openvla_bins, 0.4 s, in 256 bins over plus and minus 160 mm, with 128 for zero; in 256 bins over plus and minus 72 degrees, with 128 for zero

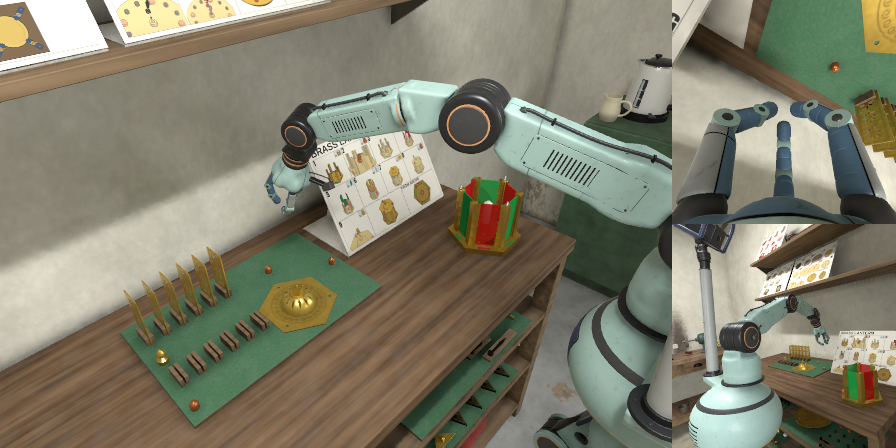R -127 -54 1145, -24 58 78, -72 43 -54, 18, tips 0 -17 146, 15 9 146, -15 8 147. Base. Camera 1587, -5 -82 -57

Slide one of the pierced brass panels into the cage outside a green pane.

128 128 128 128 128 128 33 128 128 128 128 128 128 128 128 128 128 144 128
